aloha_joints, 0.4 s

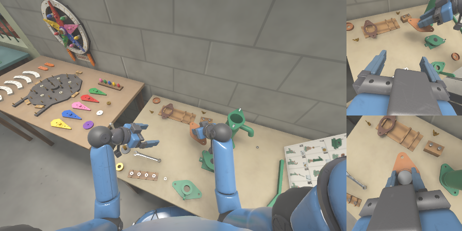R joints 2 -3 130 10 -90 -14, 504 -188 151, 59 16 -79, 27 -96 0, 39. L joints -1 2 134 43 -102 -39, 458 58 227, 36 -68 -64, -88 -47 0, 94. Torso joints 586. Base. Camera 106 -10 786, 63 -7 -78, -11 -99 0
[-0.019, 0.035, 2.333, 0.757, -1.773, -0.673, 1.00, 0.030, -0.058, 2.275, 0.182, -1.575, -0.239, 0.41, 0.586, 0.000, 0.000, 0.000]

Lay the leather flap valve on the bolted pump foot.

[-0.016, 0.034, 2.333, 0.760, -1.774, -0.675, 1.00, 0.027, -0.058, 2.278, 0.180, -1.577, -0.236, 0.36, 0.586, 0.010, 0.035, -0.121]
